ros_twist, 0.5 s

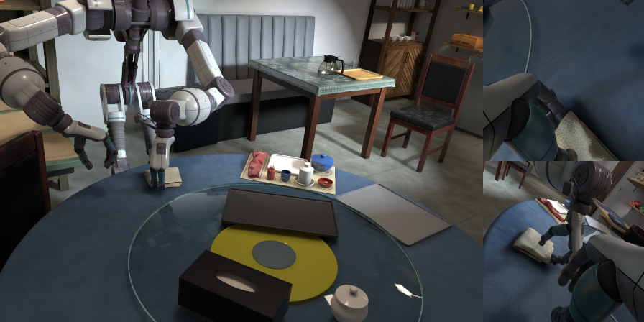R 742 -350 140, 3 14 -99, 20 97 15, 36, tips 21 30 153, 30 86 154, 6 86 154. L 733 -135 42, -37 16 -92, -85 35 40, 46, tips 22 -25 153, 29 -92 154, 6 -91 154. Base. Camera 2048 -608 794, -76 48 -43, 49 86 9

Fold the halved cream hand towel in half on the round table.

right_twist: {linear: {x: 0.000, y: 0.000, z: 0.000}, angular: {x: 0.00, y: 0.00, z: 0.00}}
right_gripper: {position: 0.036}
right_thumb: {thumb_x: 0.000, thumb_y: 0.000, thumb_z: 0.000}
right_index: {index_x: 0.000, index_y: 0.000, index_z: 0.000}
right_middle: {middle_x: 0.000, middle_y: 0.000, middle_z: 0.000}
left_twist: {linear: {x: -0.010, y: 0.003, z: 0.016}, angular: {x: 0.00, y: 0.00, z: 0.00}}
left_gripper: {position: 0.046}
left_thumb: {thumb_x: 0.000, thumb_y: 0.000, thumb_z: 0.000}
left_index: {index_x: 0.000, index_y: 0.000, index_z: 0.000}
left_middle: {middle_x: 0.000, middle_y: 0.000, middle_z: 0.000}
cmd_vel: {linear: {x: 0.000, y: 0.000}, angular: {z: 0.000}}
